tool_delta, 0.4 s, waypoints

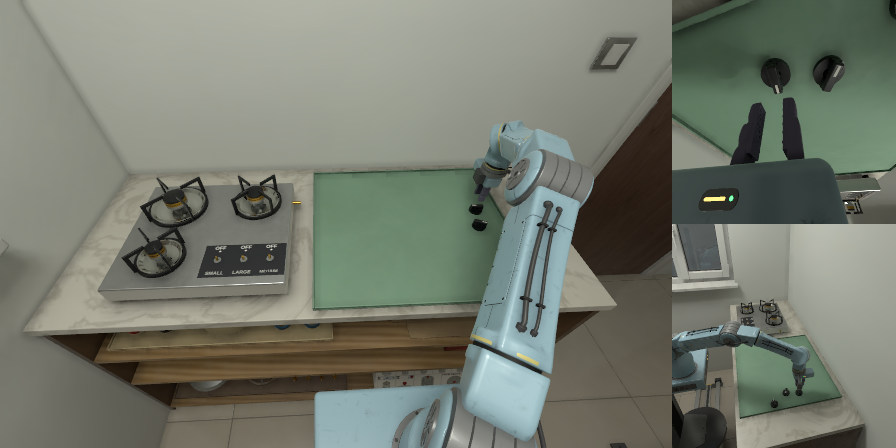R 441 605 683, 0 100 -1, 1 -1 -100, 22. Base. Camera 1542, 0 73 68, 100 0 0

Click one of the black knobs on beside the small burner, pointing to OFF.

R507498503500500500500 B500500500
